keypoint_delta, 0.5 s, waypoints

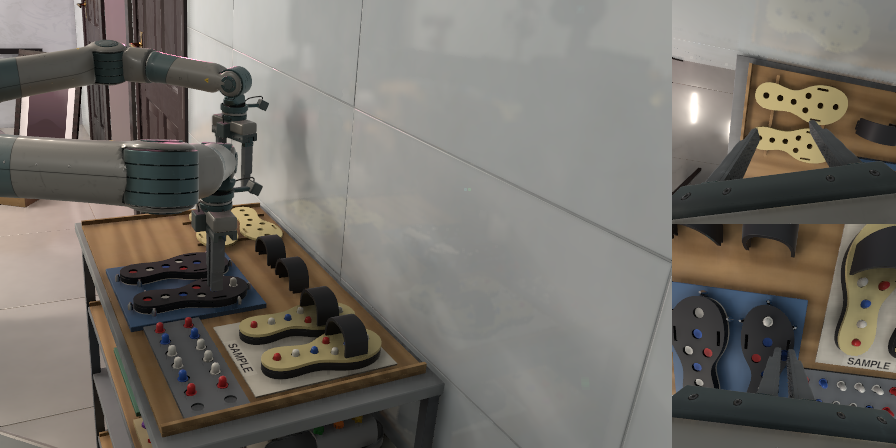R -202 655 1254, -1 100 0, 44 0 -90, 12. L -230 591 1719, 0 100 0, 71 0 -70, 90. Base. Camera 726, 3 38 93, 100 -7 0

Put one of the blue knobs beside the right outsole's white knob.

R496519536506500489496500511 L500499500498501498501500500 B500500500
